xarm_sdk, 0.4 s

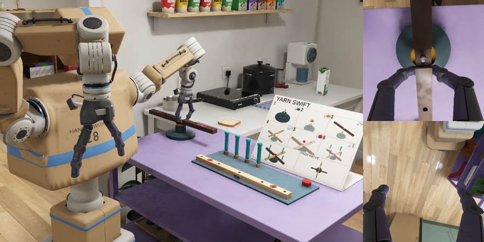R 373 -288 326, 0 0 -100, 0 100 0, 126, tips 0 -74 146, 0 74 147. L -56 723 87, -10 3 -99, 23 97 0, 23, tips 0 21 145, 0 -19 145. Base. Camera 1021 -933 705, -52 80 -30, 83 55 1
right.set_servo_cartesian([373.2, -287.8, 325.9, -180.0, -0.1, 180.0])
right.set_gripper_position(850)
right.move_thumb(0.0, -74.4, 146.1)
right.move_index(0.0, 73.6, 146.7)
left.set_servo_cartesian([-55.8, 723.4, 87.1, 179.7, -6.1, 166.9])
left.set_gripper_position(158)
left.move_thumb(0.0, 20.6, 145.0)
left.move_index(0.0, -19.4, 145.4)
base.move(0.0, 0.0, 0.0)

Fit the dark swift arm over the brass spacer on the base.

right.set_servo_cartesian([373.1, -287.8, 325.9, -179.9, -0.1, 180.0])
left.set_servo_cartesian([-55.2, 723.4, 85.7, 179.6, -6.1, 166.9])
left.set_gripper_position(74)
left.move_thumb(0.0, 21.2, 145.0)
left.move_index(0.0, -20.0, 145.4)
